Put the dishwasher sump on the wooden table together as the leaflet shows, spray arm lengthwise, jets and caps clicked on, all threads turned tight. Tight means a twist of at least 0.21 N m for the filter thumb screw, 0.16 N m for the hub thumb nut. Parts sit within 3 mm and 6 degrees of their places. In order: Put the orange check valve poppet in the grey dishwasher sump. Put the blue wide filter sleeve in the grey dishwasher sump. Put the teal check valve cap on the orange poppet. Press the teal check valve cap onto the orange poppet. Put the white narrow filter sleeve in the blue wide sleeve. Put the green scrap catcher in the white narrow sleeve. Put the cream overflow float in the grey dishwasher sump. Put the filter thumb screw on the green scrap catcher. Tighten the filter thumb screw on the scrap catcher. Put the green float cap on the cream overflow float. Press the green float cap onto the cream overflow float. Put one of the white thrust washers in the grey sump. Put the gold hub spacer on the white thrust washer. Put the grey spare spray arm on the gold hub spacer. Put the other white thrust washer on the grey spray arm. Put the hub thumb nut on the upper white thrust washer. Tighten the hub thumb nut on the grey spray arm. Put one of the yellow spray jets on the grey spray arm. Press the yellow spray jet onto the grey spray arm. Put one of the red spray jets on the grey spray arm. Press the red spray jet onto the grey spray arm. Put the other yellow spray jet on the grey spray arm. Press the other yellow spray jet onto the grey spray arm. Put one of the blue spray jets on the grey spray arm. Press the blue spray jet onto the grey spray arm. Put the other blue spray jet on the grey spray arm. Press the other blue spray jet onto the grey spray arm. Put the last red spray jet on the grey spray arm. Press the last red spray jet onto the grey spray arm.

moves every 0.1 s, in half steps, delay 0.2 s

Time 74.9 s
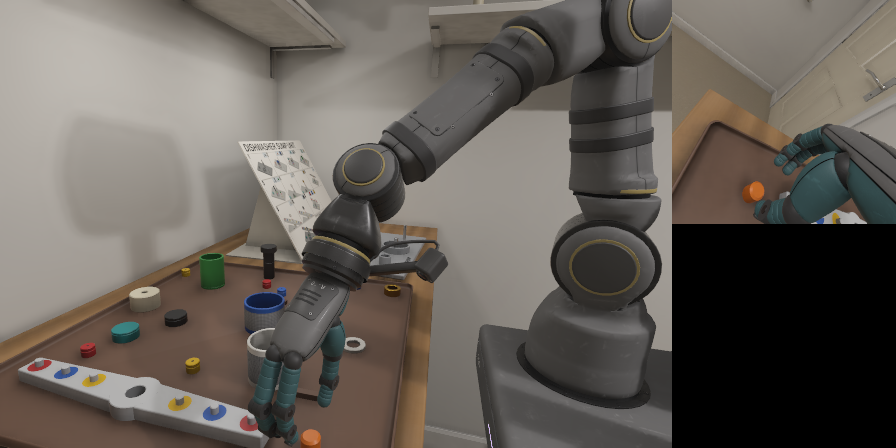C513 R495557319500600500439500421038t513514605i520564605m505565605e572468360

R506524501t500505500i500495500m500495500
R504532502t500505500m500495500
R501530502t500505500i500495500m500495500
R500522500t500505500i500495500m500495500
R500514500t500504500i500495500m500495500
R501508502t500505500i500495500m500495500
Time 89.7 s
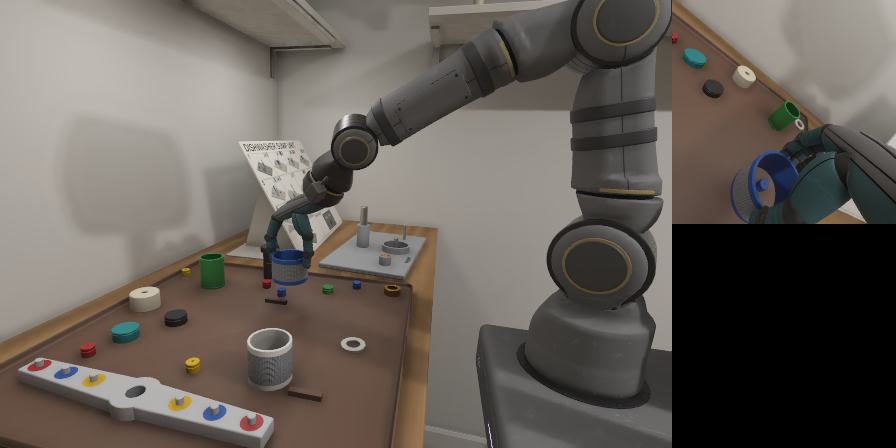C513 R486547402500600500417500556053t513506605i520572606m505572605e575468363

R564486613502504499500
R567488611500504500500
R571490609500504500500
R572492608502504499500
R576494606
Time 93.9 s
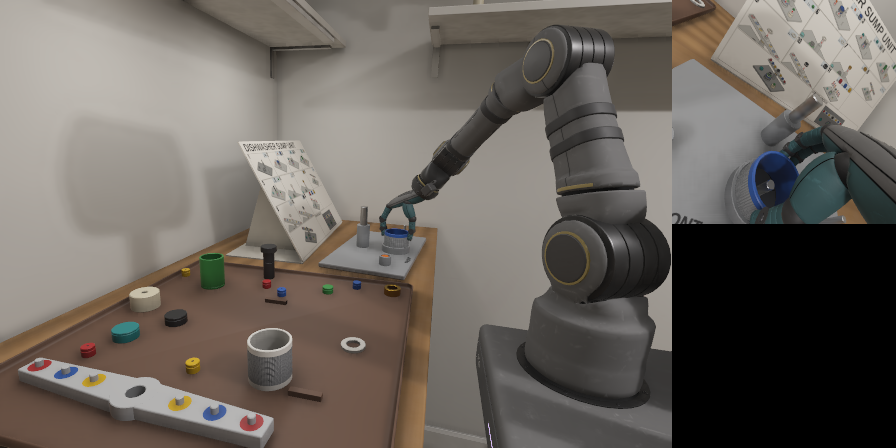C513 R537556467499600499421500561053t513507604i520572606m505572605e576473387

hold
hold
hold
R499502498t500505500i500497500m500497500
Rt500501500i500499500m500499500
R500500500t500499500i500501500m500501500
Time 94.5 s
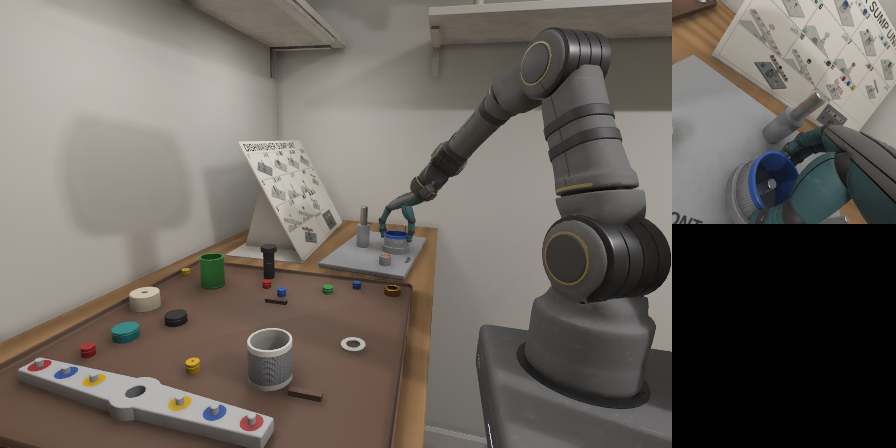C513 R537557467499600499421500561053t513506604i520572606m505572605e576474387

R498494501t500499500i500502500m500502500
R498478501t500498500i500503500m500503500
R495458496500498500500t500497500i500503500m500503500
R479440482500494500500t500493500i500506500m500507500
R461432463500488500500
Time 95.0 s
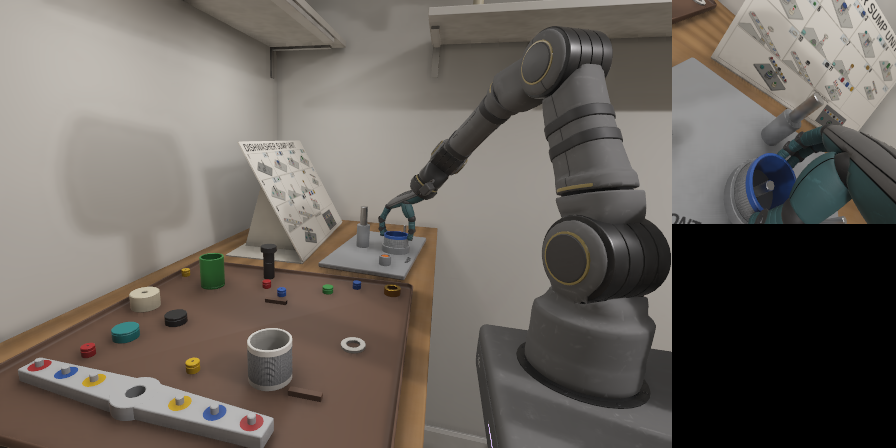C513 R537554467499600499421500561059t512503604i520575606m506575605e576473386

R435444442500478500500t500497500
R418462426500472500500
R407480416500468500500
R404488414500468500500
R404492414500470500500
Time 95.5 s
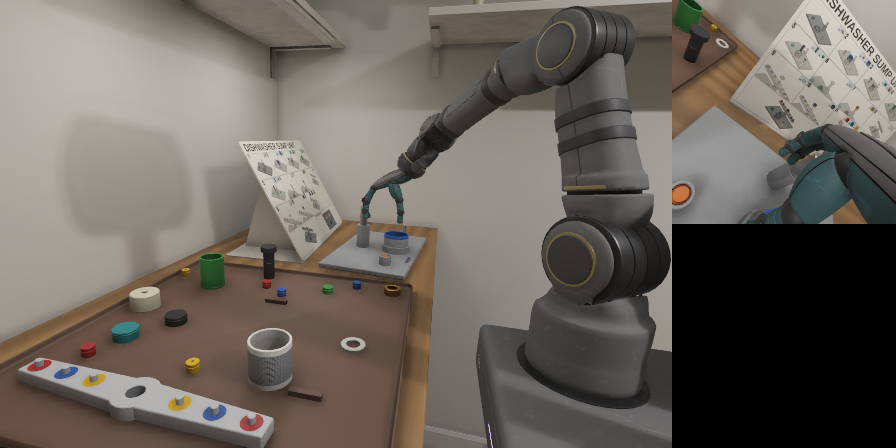C513 R523542454499600499412500547070t512498604i520580606m506581605e576470377

R405494413500472500500
R404496411500474500500
R404496411500476500500
R403496412500480500500
R404496414500482500500
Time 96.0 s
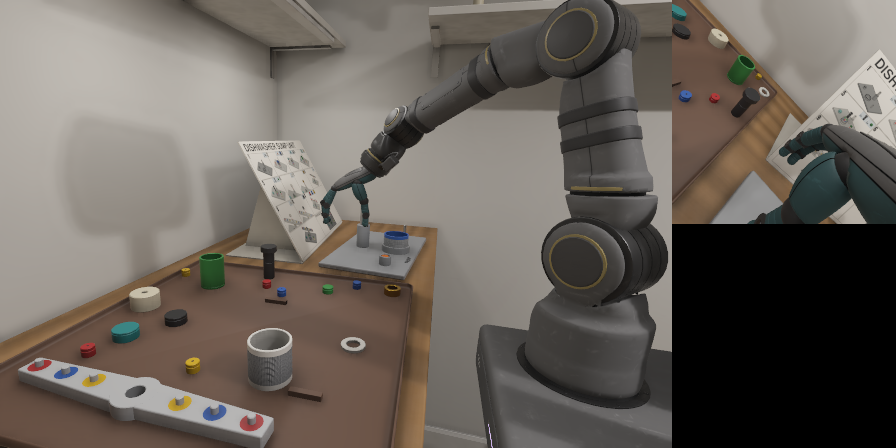C513 R501541433500600500403500526070t512498604i520580606m506581605e574469372

R404498414498488501500
R405500413498492501500
R405504413
R405510413
R404516414500504500500
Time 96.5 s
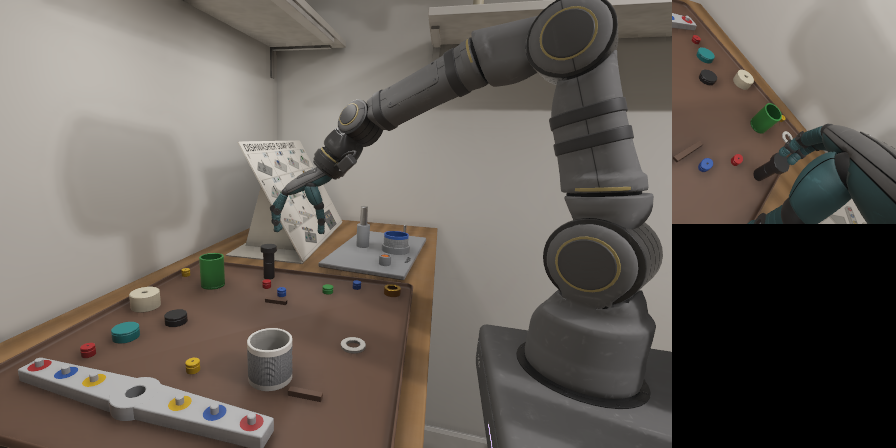C513 R479541413500600499401500517070t512498604i520580606m506581605e569470372

R404520414500508500500
R405520413501514502500
R406520415501518502500
R406522415501522502500
R406524415500524500500
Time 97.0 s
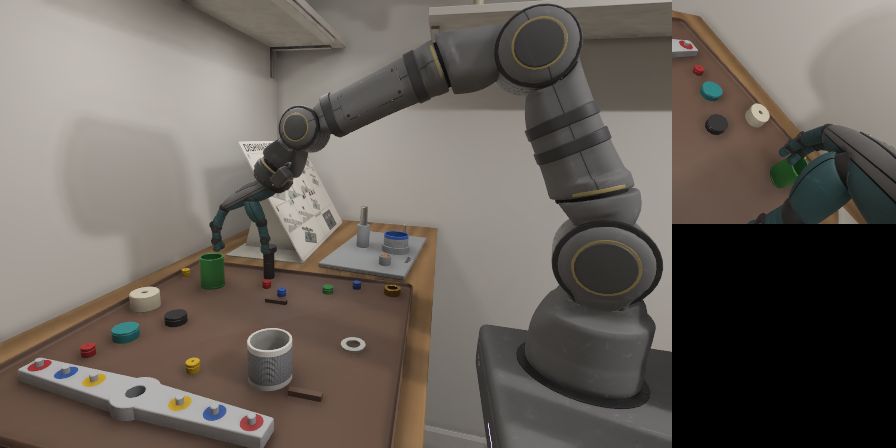C513 R457545393500600500403500524070t512498604i520580606m506581605e556474371

R406526415500526500500
R408526414501530502500
R414530419501530502500
R422532428501528502500
R445536450499520503500
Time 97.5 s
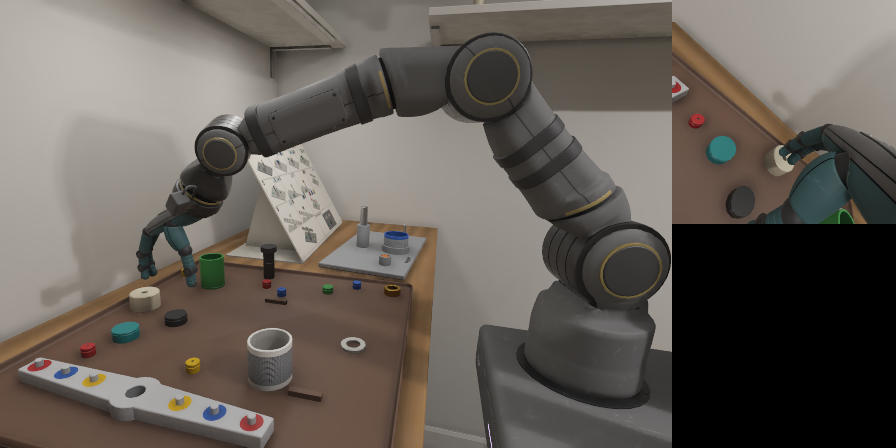C513 R436551372501600500410501544070t512498604i520580606m506581605e537486360

R468536471499512503500
R486524490
R496512498500502500500
hold
hold
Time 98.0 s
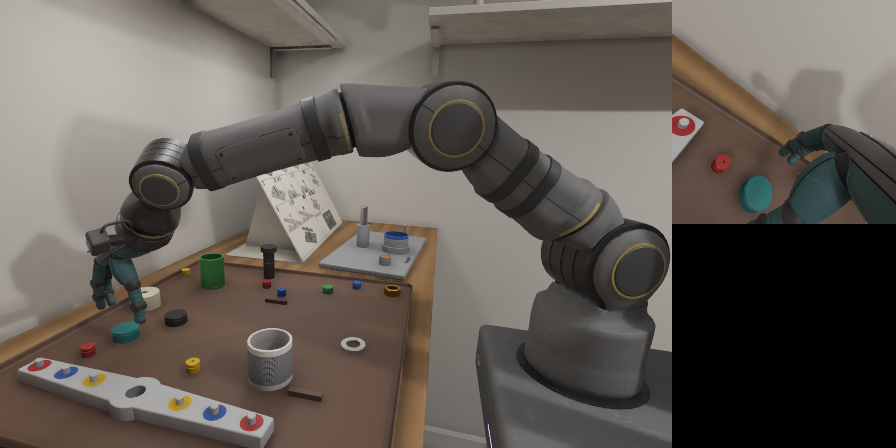C513 R428558365500600500415500553070t512498604i520580606m506581605e529496355

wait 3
R502498503
hold
R502498503
hold
hold
R503512501t500505500i500497500m500495500
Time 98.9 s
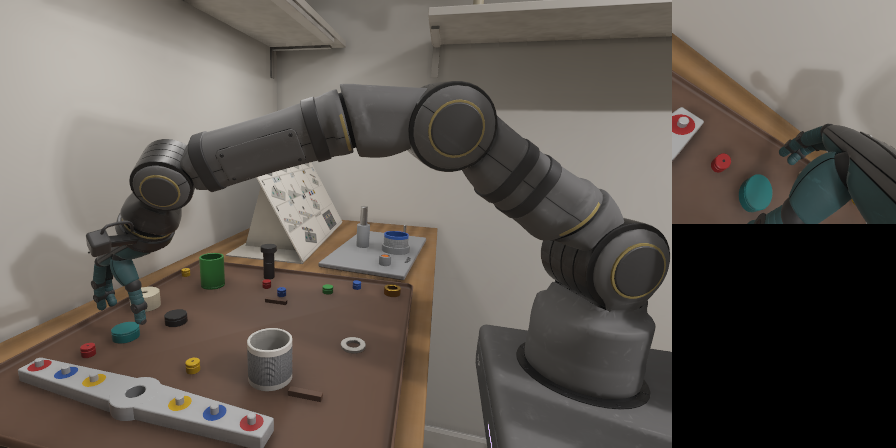C513 R429558365500600500415500553070t512498604i520580606m506581605e529495355

R503524501
R503532501t500505500i500497500m500495500
R503530501t500505500i500497500m500495500
R503524501t500505500i500496500m500495500
R501516502t500505500m500495500
Rt500505500i500496500m500495500
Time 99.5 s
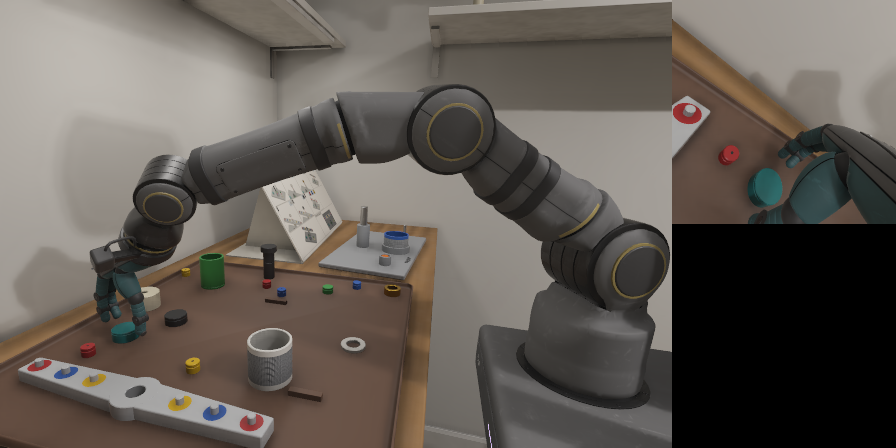C513 R429564365500600500415500553057t512505604i520576606m505574605e529496354

Rt500504500i500496500m500495500
Rt500504500i500496500m500495500
Rt500504500i500496500m500495500
Rt500504500i500496500m500495500
Rt500504500i500496500m500495500
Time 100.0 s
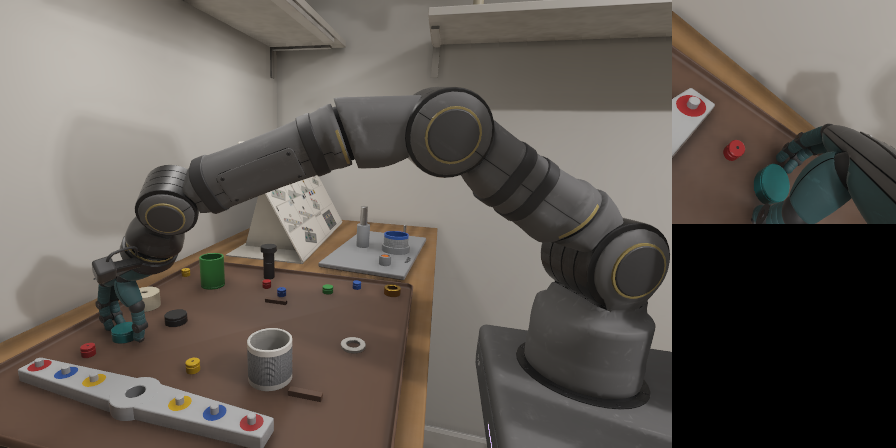C513 R429565365500600500415500553044t513511604i520570606m505566605e528497354

Rt500504500i500495500m500495500
Rt500504500i500495500m500495500
Rt500504500i500494500m500495500
Rt500504500i500494500m500495500
Rt500499500i500494500m500500499
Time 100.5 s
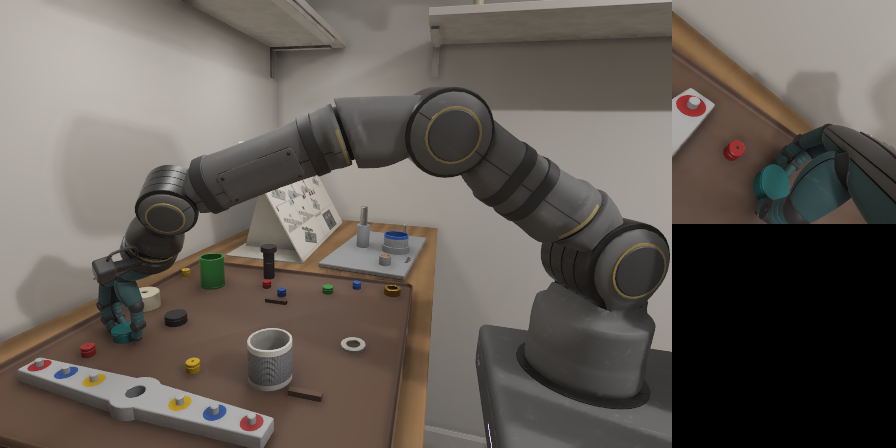C513 R429565365500600500415500553031t513517605i520563606m505559605e528497354

hold
Rt500506499i500498499m500497499
Rt501511498i499498499m500495499
Rt501507499i500499499m500497500
Rt501507499i500497499m500497499
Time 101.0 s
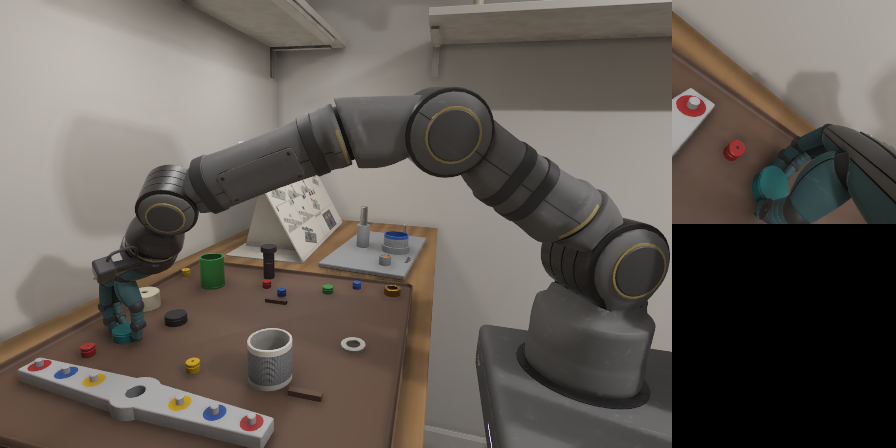C513 R429565365500600500415500553029t512516605i520558606m505557605e528497354

R501494502m500496499
R501486502
R501474502
R502464503
R518458514500498500500
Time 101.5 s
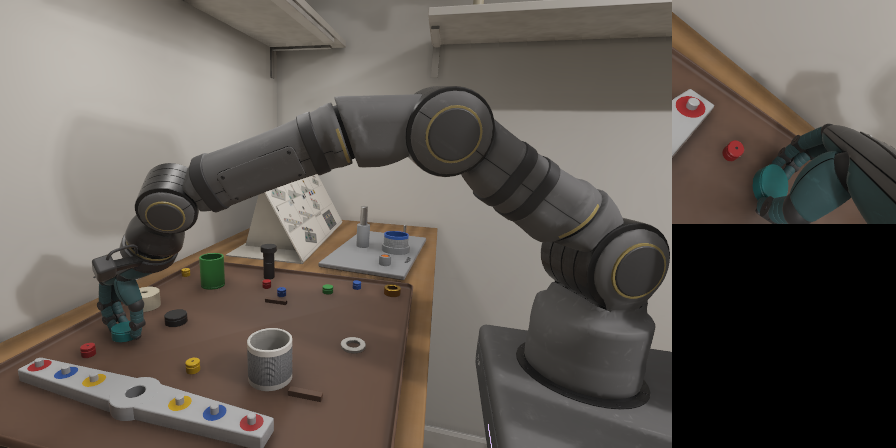C513 R429564365500600500415500553028t513517604i521559605m506557605e529496354

R538456530500496500500
R565462551500494500500
R585470567500492500500
R597478576500490500500
R602482580499490498500t501508499i499497500
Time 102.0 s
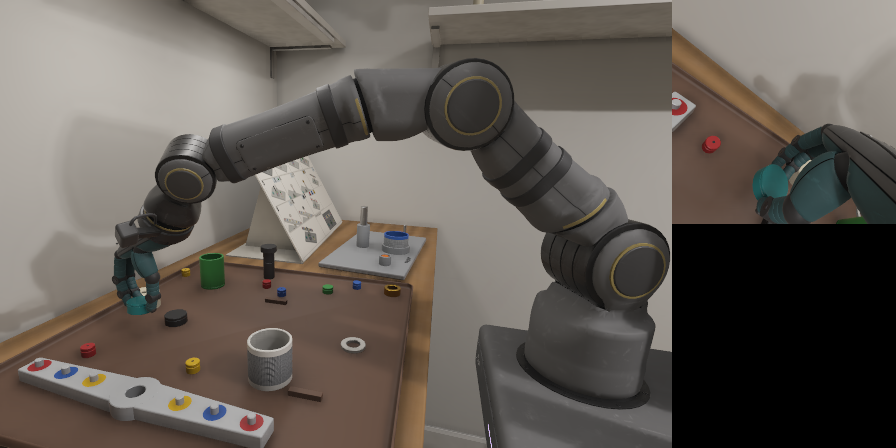C513 R439555373500600500413500550028t513517604i521559605m506557605e538485358

R602486580499492498500m500495499
R604488579t501509498i499496499
R603490577502496499500m499495498
R601492578t500509498
R601494578499498498500
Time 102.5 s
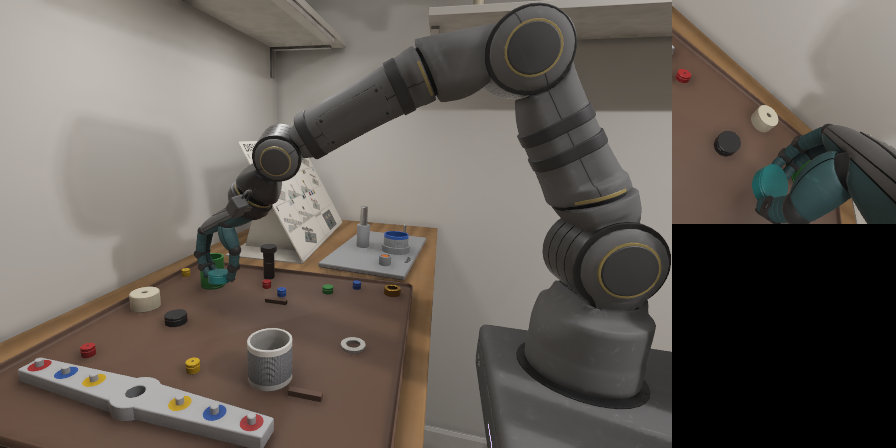C513 R460551390500600500411500545027t513518604i520559605m506556606e557473365

R601494578
R602494580
R602496580
R600496581502502499500
R599498579502504499500
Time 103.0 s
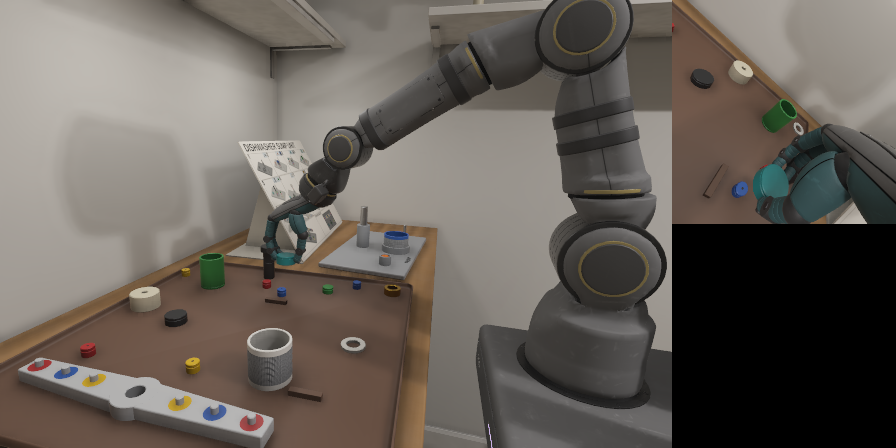C513 R484550408500600500410500544027t513518604i520559605m505556605e572469366

R601500578501506497500
R602502580501508497500
R600504581499508498500
R599506579500508500500
R593510574500508500500
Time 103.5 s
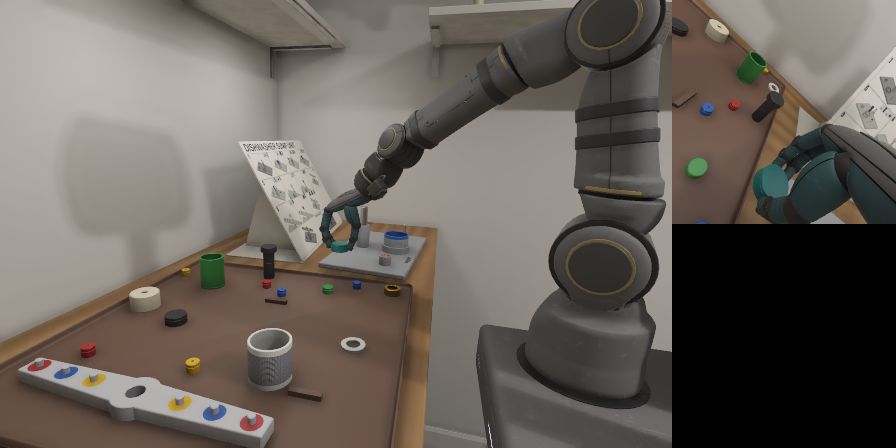C513 R507550426500600500412500548027t513518604i520559605m505556605e579468365

R586516566502508499500
R561524549t499509499
R537530529
R515524512
hold
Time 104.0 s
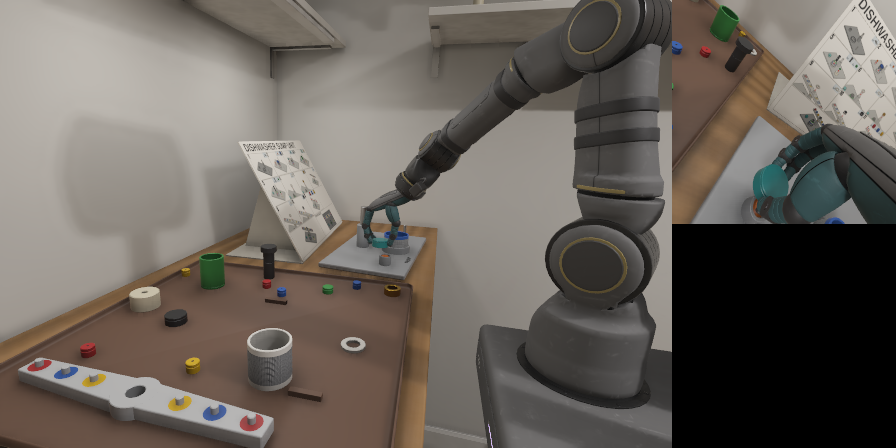C513 R526553441500600500415500553027t512517604i520558605m505556605e578468369

hold
R498500501
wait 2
R499500498503502498500
R498502497505502497500
R498506497505500497500
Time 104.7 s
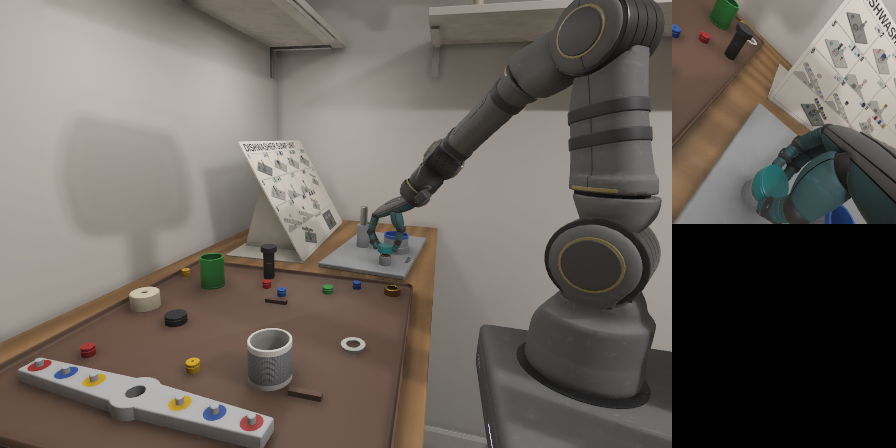C513 R527556442501600501415500553027t512518605i520558605m505556605e578468369

R499508498
R500510500
R498512501
R498512501
R498512501
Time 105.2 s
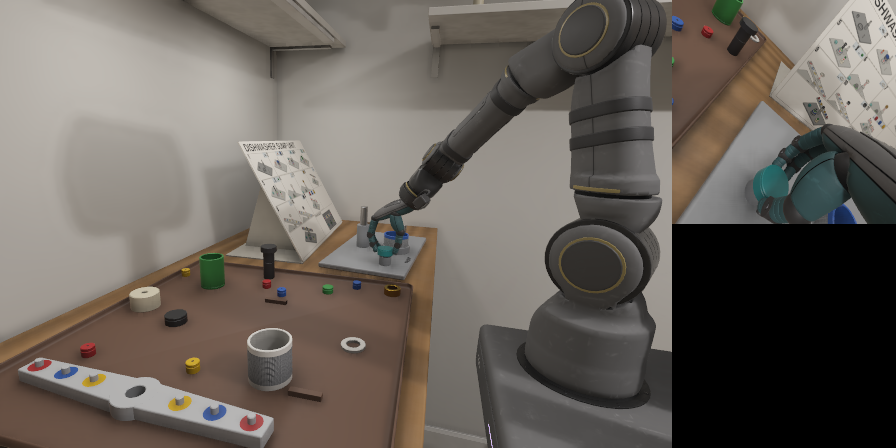C513 R527558442502600503415500553027t512518605i520558605m505556605e578468369

R500510500
R500508500
hold
R498502501
hold
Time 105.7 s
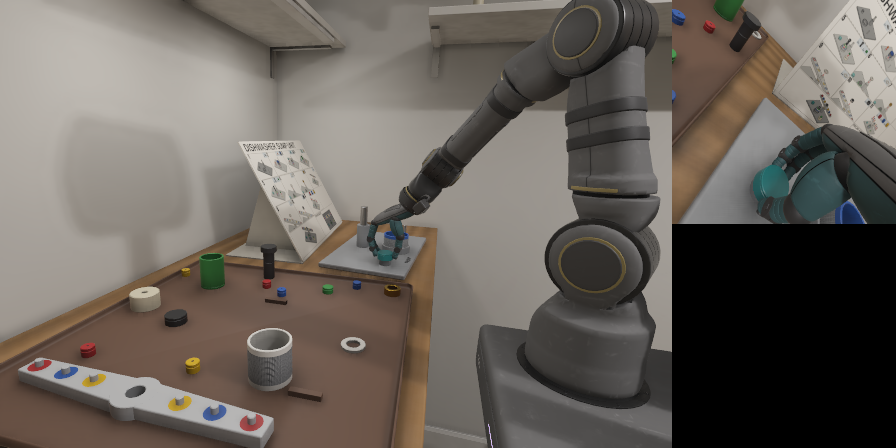C513 R527560442502600503415500553027t512518605i520558605m505556605e577469370

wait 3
Rt502509498m501495498
R497500499
hold
hold
Rt501505499i500499500m500497499
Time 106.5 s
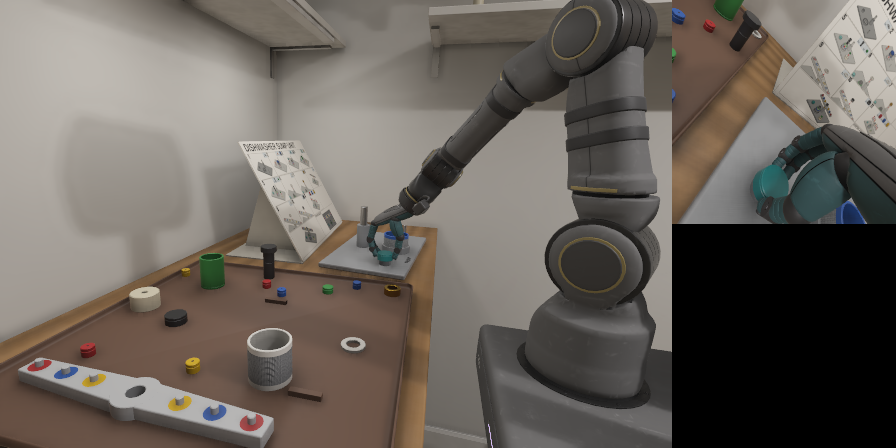C513 R527560442502600503415500553027t512517604i520558605m506556605e577469371

R497498499t500501500i500501500m499500500
R497496499t500499500m500501500
R497492499t500499500i500502500m500502500
R500482500497500502500t500498500i500503500m500502500
R500474500493500504500t500498500i500503500m500503500
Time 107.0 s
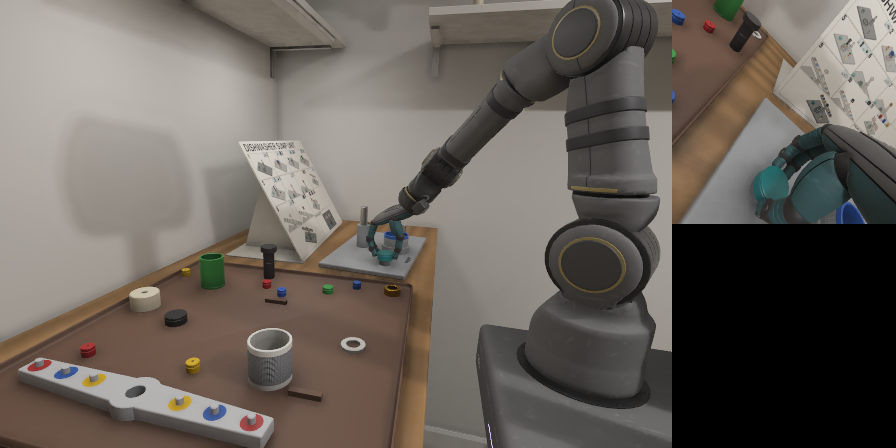C513 R527559442502600503415500553031t512515604i520559605m505558605e577468370

R498476501t501493500i500508500m500510500
R495486503t501495500
R485494510
R475500516
R469502519
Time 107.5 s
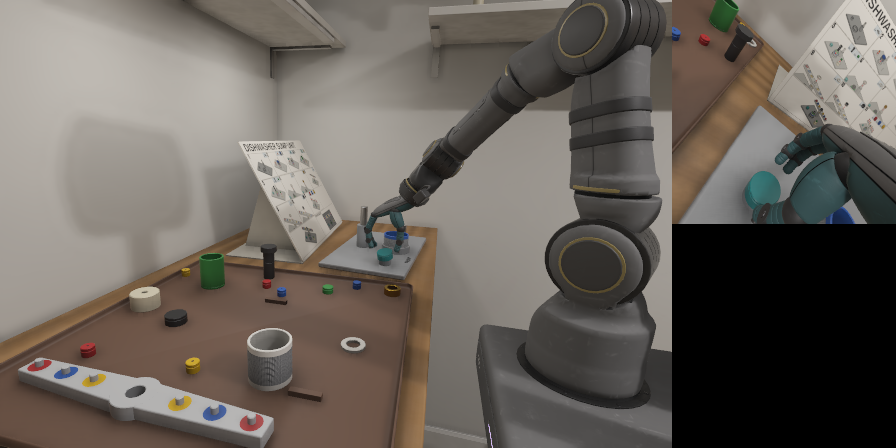C513 R526555442500600500415500553045t513510605i520568605m506568605e577468370

R471504518
R481502512
Rt500501500
hold
hold
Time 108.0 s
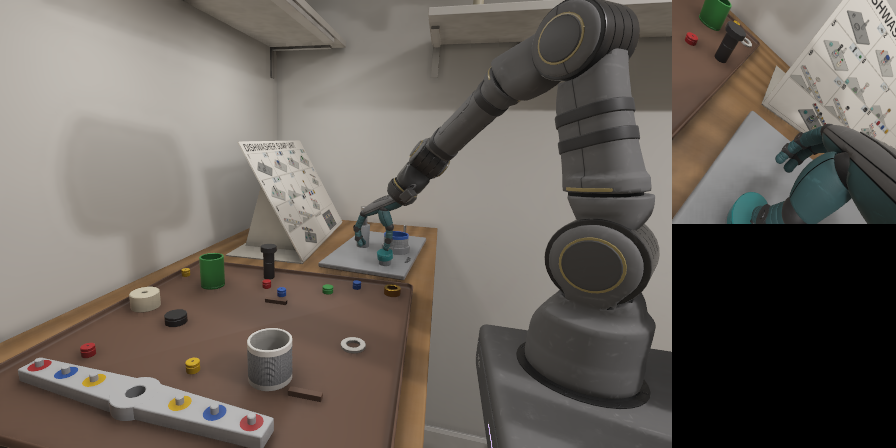C513 R521556445500600500415500553046t513510604i520568605m506568605e574469373

R498508501
R498516501
R500520500
R500518500
R500522500
R498526501
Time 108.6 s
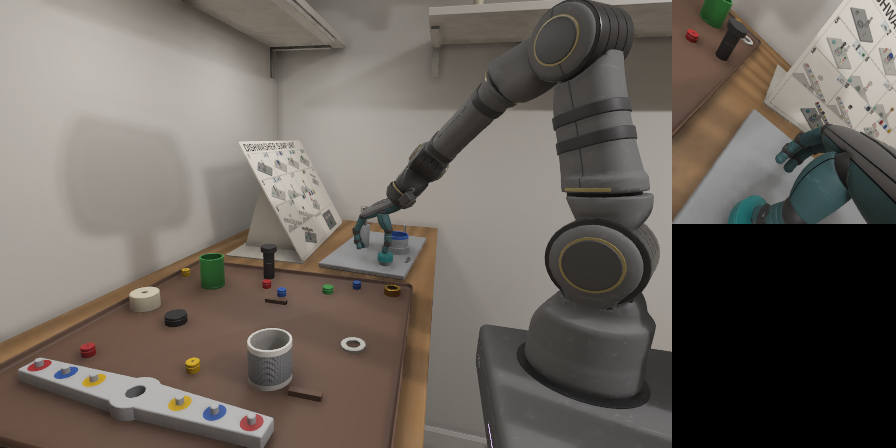C513 R521558445500600500415500553046t513510604i520568605m506568605e573470374

R498528501
Rt499500501
R497528499
R498528497t498500501
R500528496
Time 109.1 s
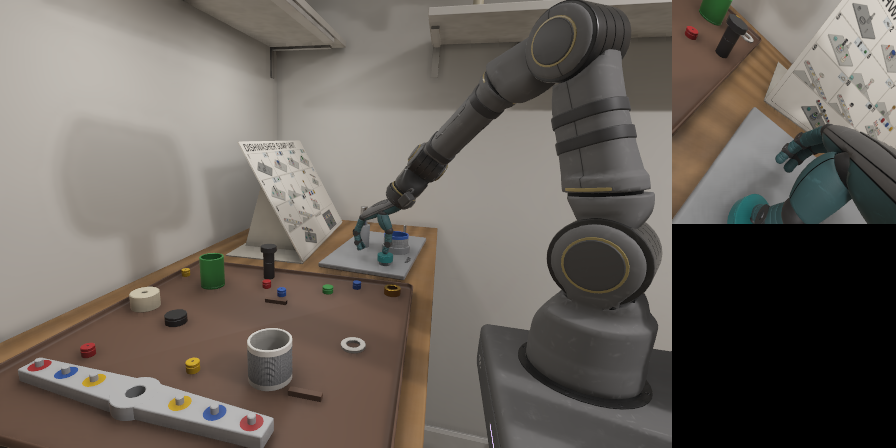C513 R521558446502600499415502553046t514510604i520568605m506568605e572470375

hold
R499526498t497500501
R499522498t497499502
R497512499t496499502
R499502498
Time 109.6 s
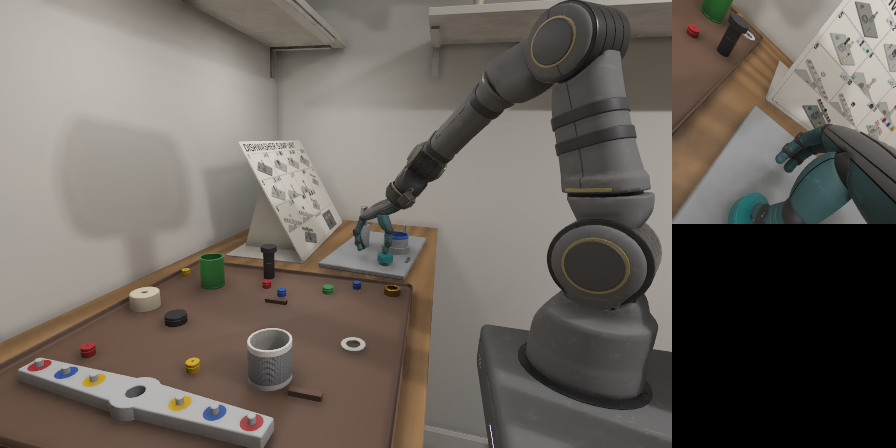C513 R521558446503600499415503553045t514511604i520568605m506568605e572470375

R499494498
R499486498t496498500
R501484497
R507488493t501499499
R524494485t502500499
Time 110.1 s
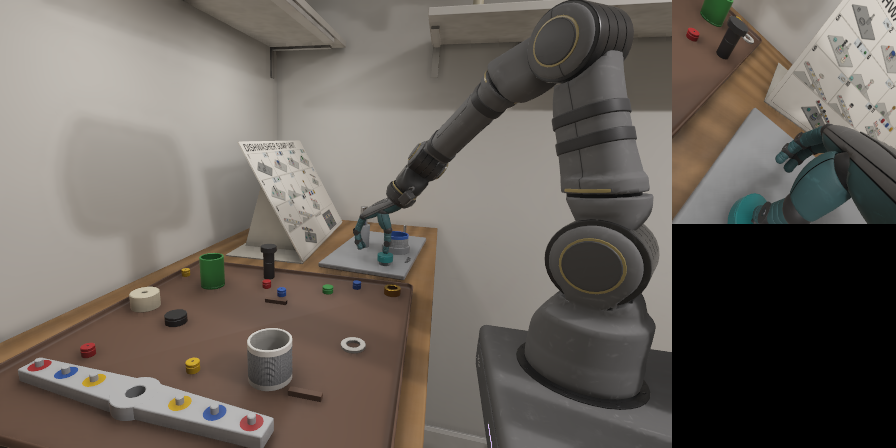C513 R521557445501600500415501553046t510510605i520568605m506568605e574470373

R536500478
R532504480t501500500
R519514488
R507526496
R502534499
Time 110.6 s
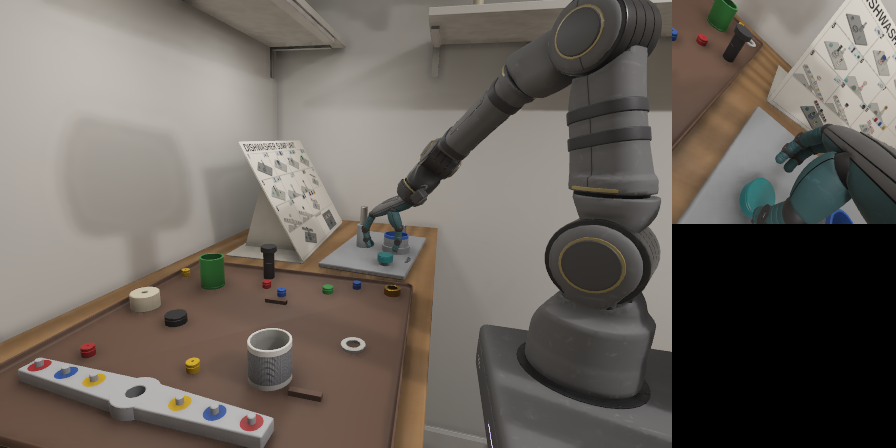C513 R527556441500600500415500553046t512510605i520568605m506568605e578468369

R500526500
hold
hold
hold
R498500501t501503500i500497500m500497500
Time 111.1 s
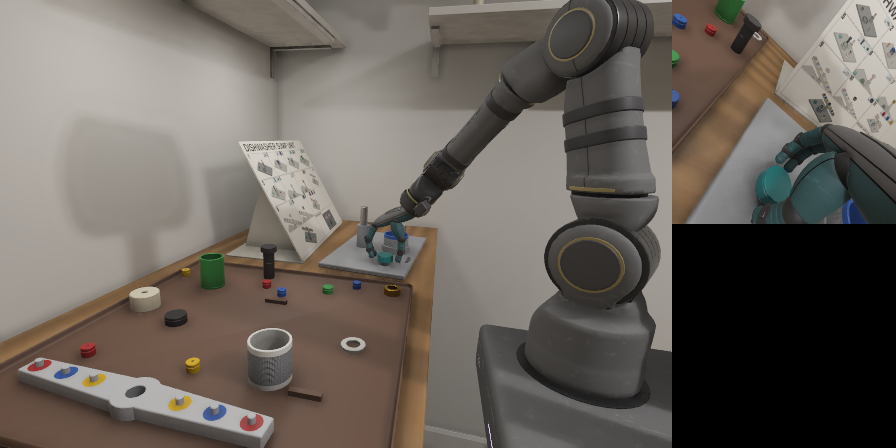C513 R527561441500600500415500553046t512510605i520568605m506568605e576469371

Rt501505500i500495500m500495500
Ri500495500
Rt500505500i500495500m500495500
Rt500504500i500495500m500495500
Rt500504500i500495500m500495500
Rt500505500i500495500m500495500
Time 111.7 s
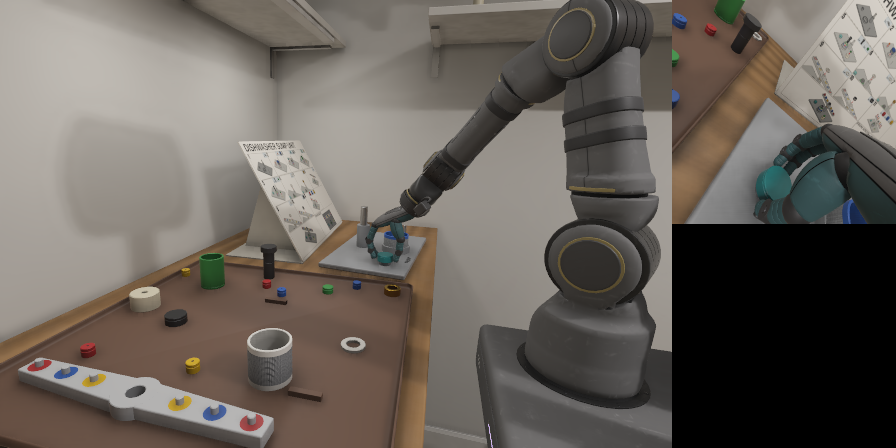C513 R527561441500600500415500553033t513516605i520561605m505561605e576469371

Rt500505500i500495500m500501500
Rt500504499i500499499m500499499
Rt500506499i499499500m500497499
Rt500504499
R498496501
R498494501i500498499m500498499
R498494501
hold
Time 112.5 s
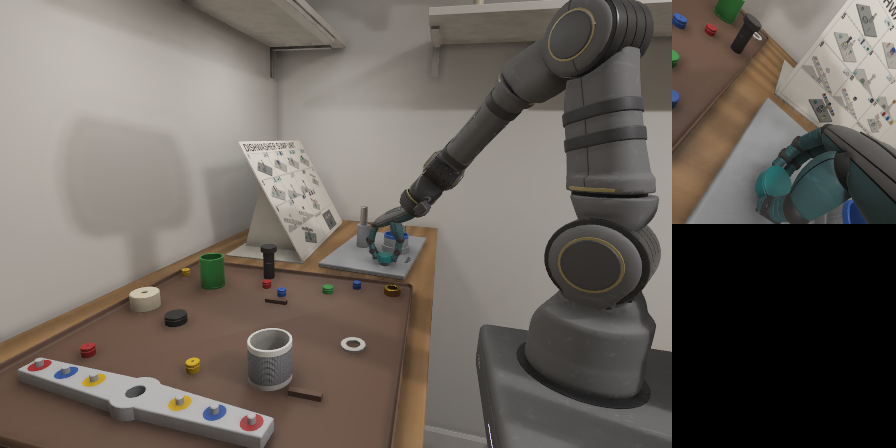C513 R527561441500600500415500553029t513518605i520559606m506560605e576469371

Rt500505499
Rm500497500
R500496500
Rt500504499m500498500
R500500500t500501500i500499500m500499499
R498502501t500499500i500501500m500501499
Rt500499500m500502499
R498496501t500498500i500502500m500502500
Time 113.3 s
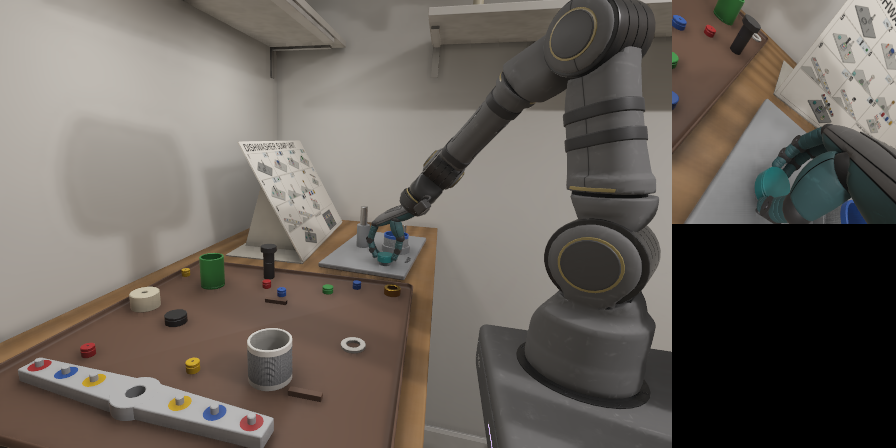C513 R527560441500600500415500553030t513517605i520559605m506560605e576469371

R492482498t500497500i500503500m500503500
R482466495t500494500i500506500m500506500
R458452486t500490500i500511500m500511500
R435448479t500486499i500515500m500515500
R412452468t500487499i500515500m500513500
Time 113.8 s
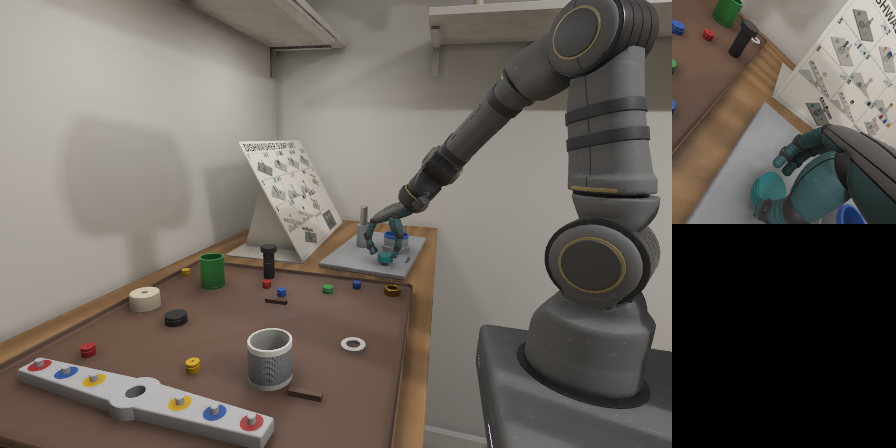C513 R525556441500600500415500553040t513512605i520564605m506566605e578468369

R397460460t500491500
R391466450t500496500m500504500
R391468443
R396470435
R400472428
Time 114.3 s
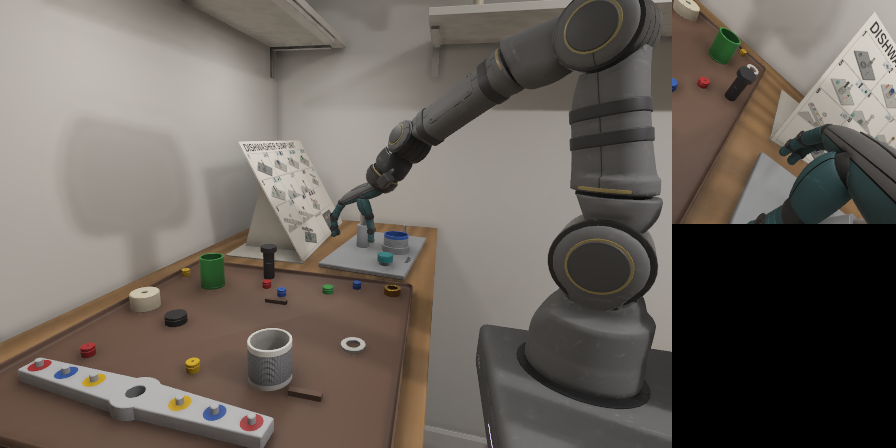C513 R504547432501600500415500553071t513497604i520581605m506581605e575468367

R407476419
R414480412
R425488403
R437494396
R450500387
